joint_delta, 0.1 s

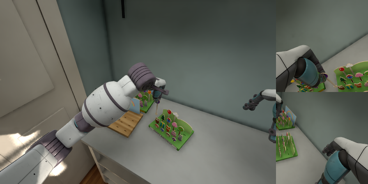R joints 16 90 10 133 67 -67 48, 546 -391 323, 0 0 -100, 100 0 0, 119, tips 21 -14 152, 30 130 154, 6 130 155. L joints 66 23 -44 113 29 -87 32, 718 -27 238, 13 -5 -99, -91 39 -14, 0, tips 21 -49 153, 25 -67 155, 9 -55 79. Torso joints 502. Base. Head 7 37. Camera 187 11 684, 79 10 -61, 13 -99 0

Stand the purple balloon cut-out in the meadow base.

R501497501500500498499500 L517450474480487486504500t501488496i502512496m500500500 B500500500
